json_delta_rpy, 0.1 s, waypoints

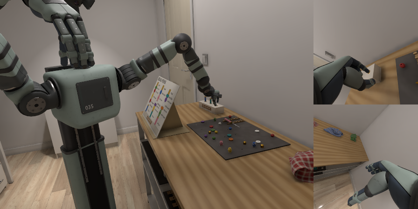R 517 -220 467, 0 0 -100, 100 0 0, 81, tips 13 -10 103, 18 89 104, 3 90 105, -11 90 102. L 254 716 101, -8 33 -94, 12 -93 -34, 12, tips 12 -22 105, 13 -56 105, 5 -36 62, -8 -33 55. Base. Camera 886 -377 482, -70 65 -28, 70 71 -9

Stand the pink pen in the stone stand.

{"right": {"position": {"x": -0.1, "y": -0.6, "z": -0.1}, "rotation": {"roll": 0.1, "pitch": -0.1, "yaw": 0.0}}, "left": {"position": {"x": 29.5, "y": -13.9, "z": -0.9}, "rotation": {"roll": -3.9, "pitch": 9.8, "yaw": -8.3}, "thumb": {"thumb_x": -0.1, "thumb_y": -0.1, "thumb_z": 0.0}, "index": {"index_x": -0.2, "index_y": -0.7, "index_z": -0.1}, "middle": {"middle_x": -0.4, "middle_y": -0.3, "middle_z": -0.7}, "ring": {"ring_x": 0.0, "ring_y": -0.3, "ring_z": -0.6}}}
